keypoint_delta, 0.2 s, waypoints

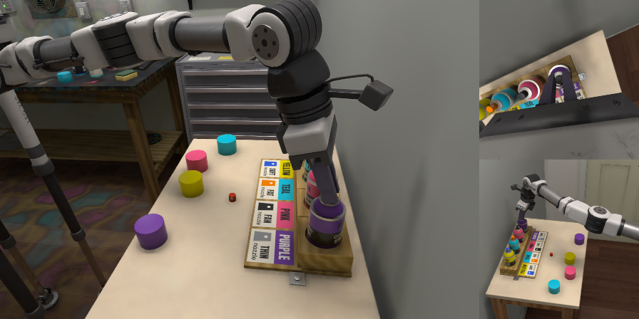R 116 265 335, 30 95 -11, -34 0 -94, 14. Camera 1248, -3 52 85, 100 6 0

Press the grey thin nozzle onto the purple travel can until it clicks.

R499490500497500487507500513
